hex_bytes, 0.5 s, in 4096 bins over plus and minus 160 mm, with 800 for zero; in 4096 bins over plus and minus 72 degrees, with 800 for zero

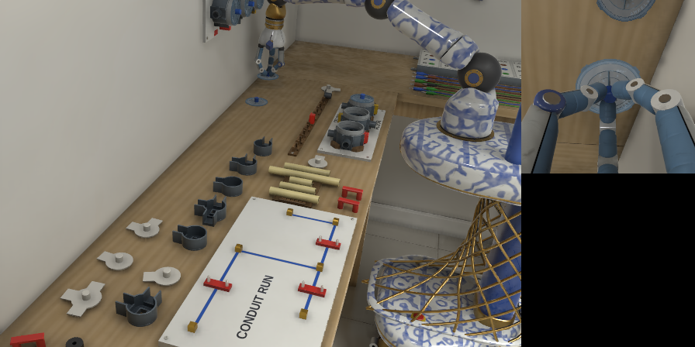R 55 580 1740, -5 100 2, -79 -6 61, 8, tips 0 -10 145, 11 6 146, -11 6 146. Base. Camera 655, 2 49 87, 100 -5 0

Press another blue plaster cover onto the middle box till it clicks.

9263016478378192D7FFF800800800800800800800800800800800800
